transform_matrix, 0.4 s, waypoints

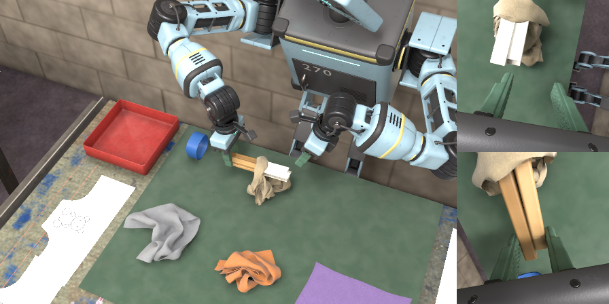R 495 -158 953, -1 10 -100, 100 -1 -1, 31. L 453 38 1015, -1 -37 -93, -100 0 1, 50. Base. Camera 1405 322 2158, -58 -31 -75, -44 90 -3
right matrix: 0.011 1.000 -0.013 0.495 0.995 -0.010 0.097 -0.158 0.097 -0.014 -0.995 0.953; gripper: 0.031
left matrix: 0.003 -1.000 -0.010 0.453 -0.930 0.001 -0.368 0.038 0.368 0.011 -0.930 1.015; gripper: 0.050
base: 0.000 0.000 0.000

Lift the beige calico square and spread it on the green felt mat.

right matrix: 0.011 1.000 -0.013 0.495 0.995 -0.009 0.098 -0.158 0.098 -0.014 -0.995 0.953; gripper: 0.000
left matrix: 0.398 -0.899 0.183 0.422 -0.809 -0.438 -0.392 -0.021 0.432 0.007 -0.902 0.996
